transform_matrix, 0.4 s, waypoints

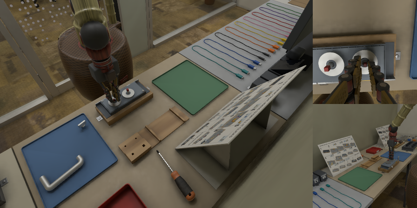R 371 -218 902, -1 1 -100, -23 -97 -1, 14. Base. Camera 826 -517 1479, -39 50 -77, 80 60 -1
matrix: 0.974 -0.229 -0.006 0.371 -0.228 -0.974 0.008 -0.218 -0.008 -0.006 -1.000 0.902; gripper: 0.014
base: 0.000 0.000 0.000

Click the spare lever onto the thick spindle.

matrix: 0.997 0.071 -0.005 0.383 0.071 -0.997 0.003 -0.284 -0.005 -0.004 -1.000 0.932; gripper: 0.032
